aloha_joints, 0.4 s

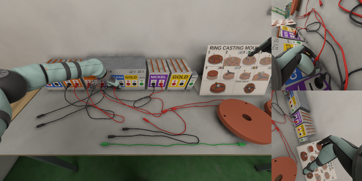R joints 112 110 -74 111 122 -86 28, 472 -410 342, 11 -27 -96, 93 36 0, 61, tips 13 -11 103, 13 89 104, 5 37 63. L joints 97 47 -96 68 130 -49 -55, 653 137 44, 33 20 -92, -1 98 21, 0, tips 15 -33 88, 15 -51 90, 6 -38 53. Torso joints 188. Base. Head 0 34. Camera 184 -1 508, 70 0 -72, 0 -100 0
[1.690, 0.817, -1.682, 1.188, 2.275, -0.850, -0.955, 0.00, 0.015, -0.033, 0.088, 0.015, -0.051, 0.090, 0.006, -0.038, 0.053, 1.953, 1.928, -1.289, 1.944, 2.125, -1.504, 0.481, 0.75, 0.013, -0.011, 0.103, 0.013, 0.089, 0.104, 0.005, 0.037, 0.063, 0.188, 0.000, 0.000, 0.000, 0.000, 0.600]

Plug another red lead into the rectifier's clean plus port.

[1.697, 0.838, -1.694, 1.236, 2.252, -0.829, -0.928, 0.00, 0.016, -0.037, 0.088, 0.016, -0.045, 0.088, 0.006, -0.038, 0.052, 1.954, 1.930, -1.289, 1.945, 2.126, -1.505, 0.481, 0.75, 0.013, -0.010, 0.103, 0.013, 0.089, 0.104, 0.005, 0.036, 0.063, 0.188, 0.000, 0.000, 0.000, 0.001, 0.600]
